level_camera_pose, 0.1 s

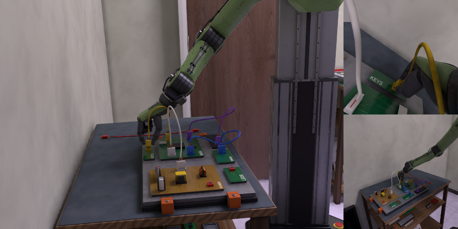R -101 426 1199, -9 100 -1, -99 -9 -6, 5, tips 15 34 124, 15 62 125, 7 45 62, -10 43 56. Base. Camera 1271, -1 27 96, 100 5 0
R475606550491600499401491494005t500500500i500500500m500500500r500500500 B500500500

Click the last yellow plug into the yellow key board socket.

R475607550491600498401491493000t502520493i504478491
